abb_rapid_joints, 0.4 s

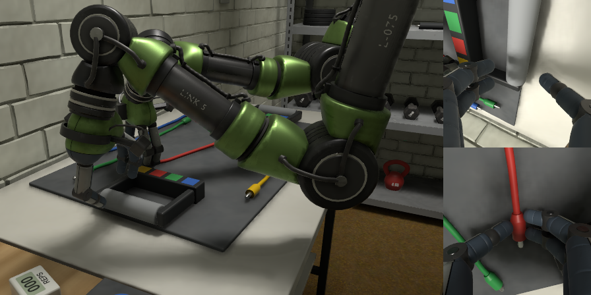R joints -47 33 70 -35 -84 -117, 544 181 26, 0 0 -100, -95 31 1, 12, tips 0 -13 142, 12 16 144, -12 16 144. L joints 24 4 121 -13 -110 -114, 456 349 71, 19 -40 -90, -1 91 -40, 52, tips 0 35 145, 12 -34 147, -12 -34 147. Torso joints 588. Base. Camera 34 751 349, 45 -81 -36, -87 -49 1
T_ROB_R: MoveAbsJ [-46.8,32.7,69.6,-35.4,-83.9,-117.3], vmax, fine, tool0;
T_ROB_R: g_MoveTo 12.0;
T_ROB_R: Set_thumb [0.0,-13.2,142.0];
T_ROB_R: Set_index [11.5,15.7,144.4];
T_ROB_R: Set_middle [-11.5,16.0,144.1];
T_ROB_L: MoveAbsJ [24.3,3.7,121.0,-12.6,-109.9,-113.8], vmax, fine, tool0;
T_ROB_L: g_MoveTo 51.7;
T_ROB_L: Set_thumb [0.0,34.9,145.4];
T_ROB_L: Set_index [11.5,-33.9,147.0];
T_ROB_L: Set_middle [-11.5,-33.8,146.6];
Set_torso [587.9];
Set_base [0.0,0.0,0.0];

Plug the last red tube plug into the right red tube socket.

T_ROB_R: MoveAbsJ [-46.8,32.6,69.6,-35.4,-83.8,-117.2], vmax, fine, tool0;
T_ROB_R: g_MoveTo 28.4;
T_ROB_R: Set_thumb [0.0,-23.5,145.6];
T_ROB_R: Set_index [11.5,22.2,147.0];
T_ROB_R: Set_middle [-11.5,22.4,147.2];
T_ROB_L: g_MoveTo 52.1;
T_ROB_L: Set_thumb [0.0,35.1,145.4];
T_ROB_L: Set_index [11.5,-33.7,146.9];
T_ROB_L: Set_middle [-11.5,-34.3,146.4];
Set_base [0.1,0.1,0.0];
